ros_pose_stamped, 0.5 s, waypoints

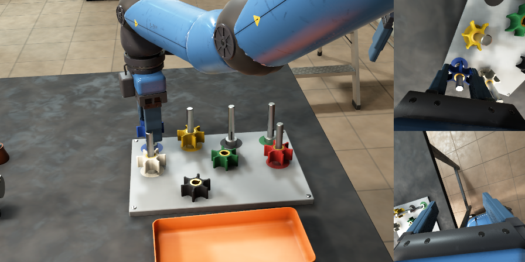R 583 -36 171, 32 11 -94, -25 -95 -20, 94. L 645 414 55, 0 0 -100, -100 -9 0, 44. Camera -226 497 571, 84 -16 -52, -21 -98 -3
right_pose: {position: {x: 0.5835, y: -0.0365, z: 0.1709}, orientation: {x: -0.975, y: 0.142, z: -0.153, w: 0.080}}
right_gripper: {position: 0.0940}
left_pose: {position: {x: 0.6445, y: 0.4137, z: 0.0550}, orientation: {x: 0.739, y: -0.673, z: -0.002, w: 0.002}}
left_gripper: {position: 0.0437}

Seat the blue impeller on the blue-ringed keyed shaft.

right_pose: {position: {x: 0.5834, y: -0.0369, z: 0.1717}, orientation: {x: -0.975, y: 0.142, z: -0.153, w: 0.081}}
left_pose: {position: {x: 0.6441, y: 0.4128, z: 0.0507}, orientation: {x: 0.754, y: -0.657, z: -0.001, w: -0.001}}
left_gripper: {position: 0.0343}
